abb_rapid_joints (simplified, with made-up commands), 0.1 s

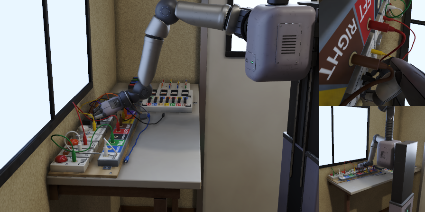R joints 105 24 -3 91 -27 51 -56, 579 -312 40, 58 -50 -64, 71 69 11, 11, tips 15 23 90, 15 56 92, 5 36 62, -8 33 58. Torso joints 828. Base. Camera 586 1248 543, -14 -95 -28, -99 15 0
MoveAbsJ [104.8,24.2,-2.7,91.3,-26.9,51.2,-55.5], v10, fine, tool0;
g_MoveTo 10.6;
Set_thumb [14.5,23.0,90.3];
Set_index [14.5,56.1,91.6];
Set_middle [5.5,36.4,62.0];
Set_ring [-8.4,33.3,57.8];
Set_torso [827.6];
Set_base [0.0,0.0,0.0];

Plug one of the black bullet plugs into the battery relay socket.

MoveAbsJ [105.0,24.1,-2.7,91.5,-26.7,51.1,-55.6], v10, fine, tool0;
g_MoveTo 10.2;
Set_thumb [14.8,23.1,90.1];
Set_index [14.4,55.4,91.5];
Set_middle [5.5,36.2,62.8];
Set_ring [-8.4,33.8,58.6];
